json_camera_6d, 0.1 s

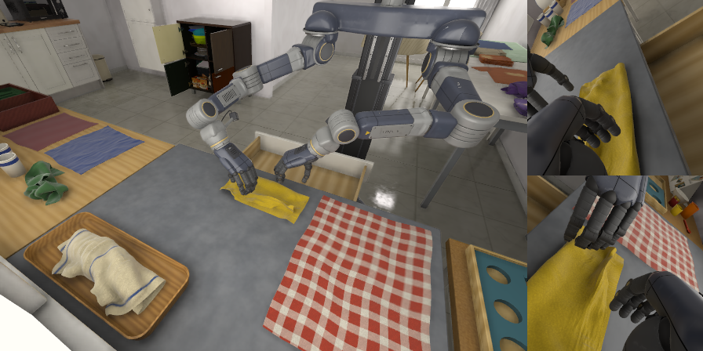R -69 23 754, -1 77 63, 83 36 -43, 53, tips 15 13 125, 21 81 125, 4 81 126, -12 82 121, -27 84 109. L 97 6 777, 0 77 64, 97 16 -19, 54, tips 15 -12 125, 21 -81 126, 4 -81 125, -12 -81 122, -27 -84 109. Base. Camera 1364, 1 -77 -64
{"right": {"position": [-0.069, 0.023, 0.754], "rotation": [0.558, -0.523, 0.644, 0.830, 0.360, -0.427], "gripper": 0.053, "thumb": [0.015, 0.013, 0.125], "index": [0.021, 0.081, 0.125], "middle": [0.004, 0.081, 0.126], "ring": [-0.012, 0.082, 0.121], "little": [-0.027, 0.084, 0.109]}, "left": {"position": [0.097, 0.006, 0.777], "rotation": [0.250, -0.621, 0.742, 0.968, 0.163, -0.190], "gripper": 0.054, "thumb": [0.015, -0.012, 0.125], "index": [0.021, -0.081, 0.126], "middle": [0.004, -0.081, 0.125], "ring": [-0.012, -0.081, 0.122], "little": [-0.027, -0.084, 0.109]}, "base": [0.000, 0.000, 0.000]}

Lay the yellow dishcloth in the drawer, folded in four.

{"right": {"position": [-0.046, 0.045, 0.759], "rotation": [0.483, -0.555, 0.677, 0.876, 0.311, -0.370], "gripper": 0.054, "thumb": [0.015, 0.013, 0.125], "index": [0.021, 0.081, 0.125], "middle": [0.004, 0.081, 0.126], "ring": [-0.012, 0.082, 0.121], "little": [-0.027, 0.083, 0.109]}, "left": {"position": [0.057, 0.011, 0.801], "rotation": [0.376, -0.589, 0.715, 0.926, 0.248, -0.283], "gripper": 0.054, "thumb": [0.015, -0.012, 0.125], "index": [0.021, -0.081, 0.126], "middle": [0.004, -0.081, 0.125], "ring": [-0.012, -0.081, 0.122], "little": [-0.027, -0.083, 0.109]}, "base": [0.000, 0.000, 0.000]}
